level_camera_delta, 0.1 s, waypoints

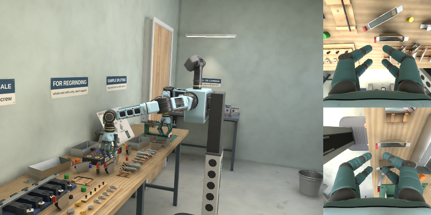R 48 490 2024, 0 100 0, -95 0 31, 22, tips 19 -19 131, 19 20 131, -19 18 131, -19 -19 131. L -272 490 1464, 0 100 0, 33 0 94, 21, tips 19 19 131, 19 -18 131, -19 -19 131, -19 19 131. Base. Camera 623, 1 14 99, 100 -5 0

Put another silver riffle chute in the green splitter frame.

R500530494500500500501t500500500i500501499m500500500r500500500 L498532494500500500499t500500499i500499499m500500500r500499500 B500500500
